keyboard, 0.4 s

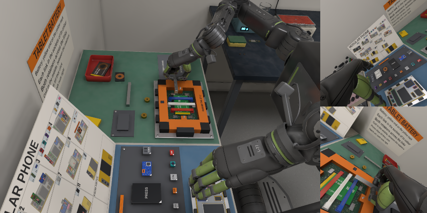R 99 645 755, -7 100 -2, -100 -7 -2, 1, tips 18 34 106, 19 57 108, 7 44 68, -9 40 60, -20 38 55. L 158 462 244, 0 100 0, 100 0 3, 96, tips 15 12 123, 21 -106 124, 4 -106 125, -13 -107 122, -28 -104 102. Base. Camera 710, 5 73 69, 100 -7 0

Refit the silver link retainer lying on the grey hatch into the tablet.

R> a1 f21 s68 x1 L> s1
